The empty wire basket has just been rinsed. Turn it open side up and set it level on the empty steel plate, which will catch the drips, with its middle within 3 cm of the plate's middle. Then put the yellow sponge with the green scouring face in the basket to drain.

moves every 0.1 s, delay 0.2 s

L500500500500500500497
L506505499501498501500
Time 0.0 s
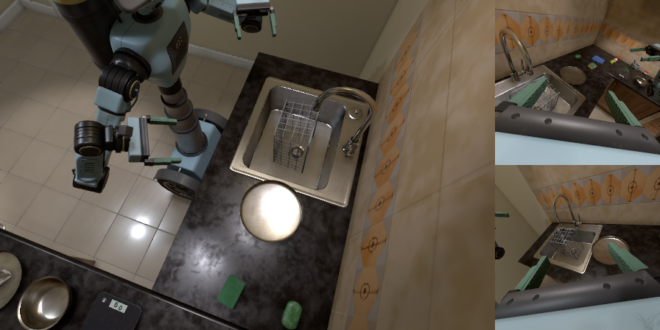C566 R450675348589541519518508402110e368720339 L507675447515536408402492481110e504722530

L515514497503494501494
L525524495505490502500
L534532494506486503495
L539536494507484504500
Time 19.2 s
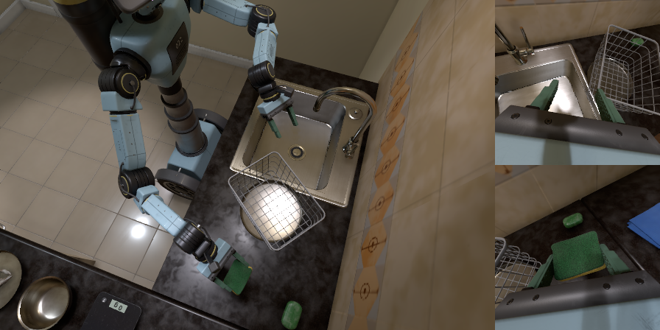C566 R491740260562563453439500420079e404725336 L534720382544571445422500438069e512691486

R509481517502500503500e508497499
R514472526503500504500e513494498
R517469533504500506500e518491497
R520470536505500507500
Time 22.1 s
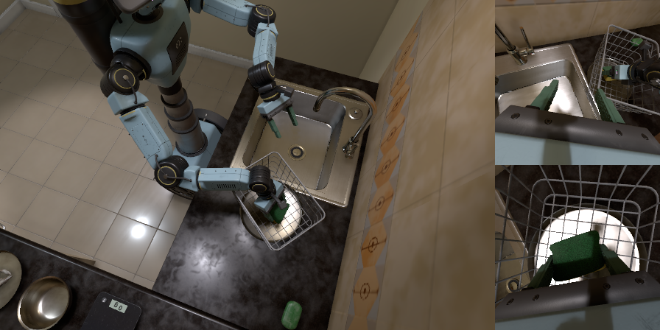C566 R527765320534590474440500420079e434721345 L534720382544571445422500438069e512691486

hold
R501500500
hold
hold
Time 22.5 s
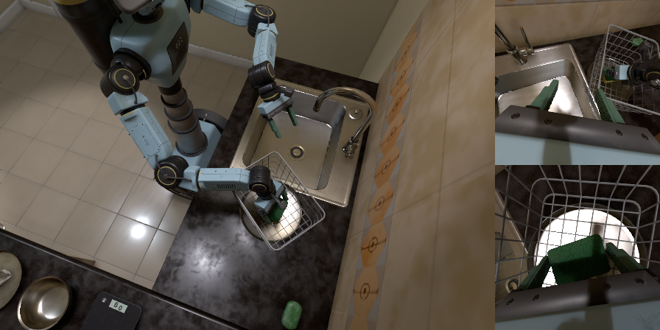C566 R526765320534590474440500420107e434721345 L534720382544571445422500438069e512691486

R499493501
R499482501
R498469501
R497458502
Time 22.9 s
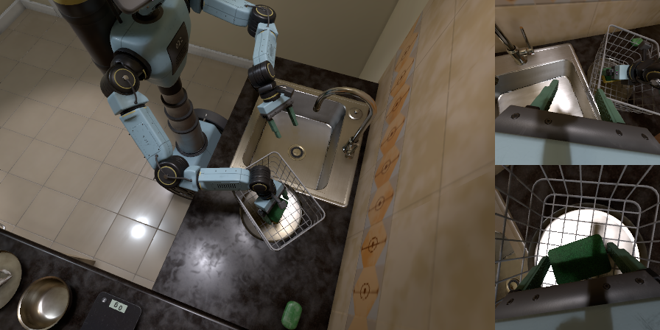C566 R527764320534590474440500420107e434721344 L534720382544571445422500438069e512691486

R496452502e504486494
R496451502
R496452503
R494453503
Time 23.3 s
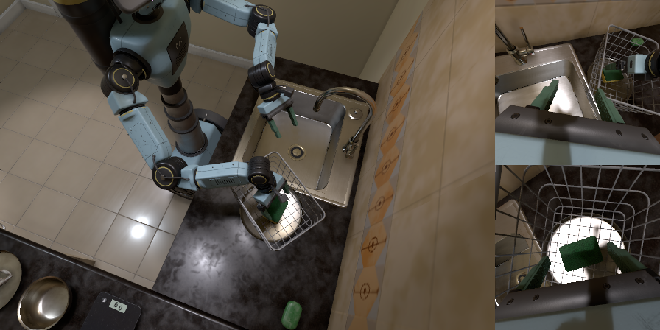C566 R525747321534590474439500420107e435716341 L534720382544571445422500438069e512691486

R489456505498500498500
R481462508496500495500e482488484
R473470511494500492500e471494482
R466475513492500490500e463499483
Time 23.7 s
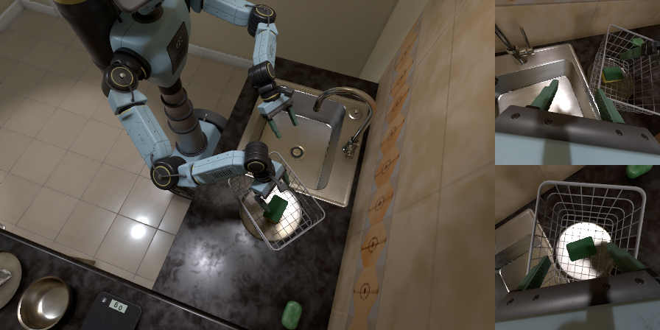C566 R522726323535590473439500421107e435709338 L534720382544571445422500438069e512691486

R467481514492500490500e464502487
R472486512494500492500
R482491508496500495500
R493496503
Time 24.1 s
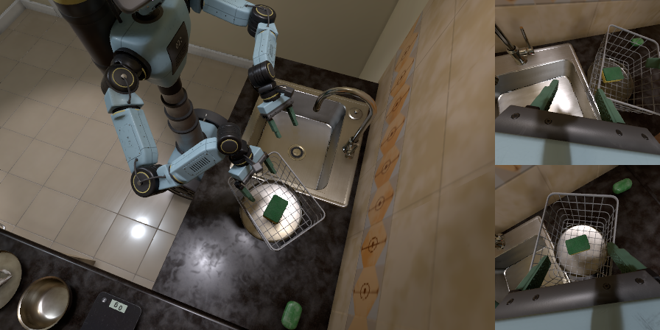C566 R509715328547580464439500420107e421708331 L534720382544571445422500438069e512691486

R499500501
hold
hold
hold
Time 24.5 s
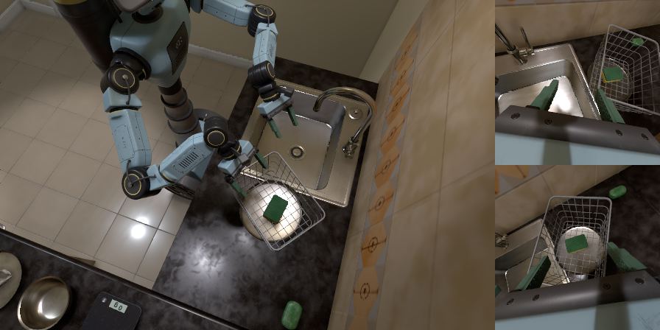C566 R504712331551577461439500420107e416708329 L534720382544571445422500438069e512691486

hold
hold
hold
hold
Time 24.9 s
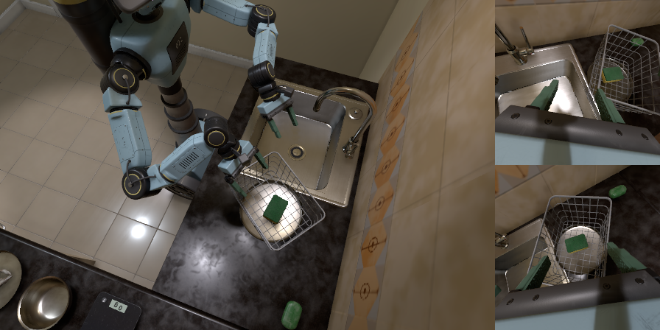C566 R504712331551577461439500420107e416708329 L534720382544571445422500438069e512691486

hold
hold
hold
hold
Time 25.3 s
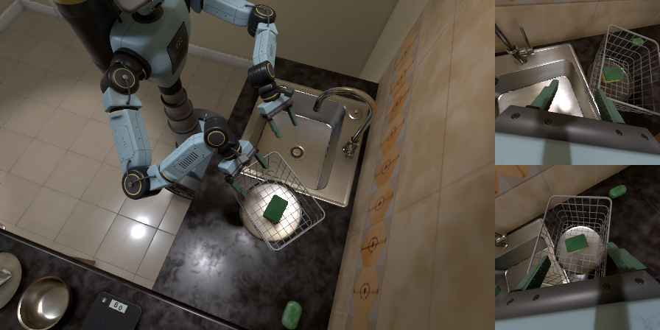C566 R504712331551577461439500420107e416708329 L534720382544571445422500438069e512691486

done
